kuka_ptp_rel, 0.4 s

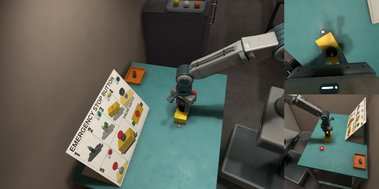R joints -42 33 -20 94 13 55 122, 537 252 69, 0 0 -100, 97 -24 0, 36. Torso joints 431. Base. Camera 349 817 893, 38 -52 -77, -87 -48 -11

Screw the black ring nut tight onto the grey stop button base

PTP_REL {A1 -6.67, A2 1.69, A3 -9.56, A4 0.42, A5 6.63, A6 0.83, A7 36.12}
GRIP(0.0)
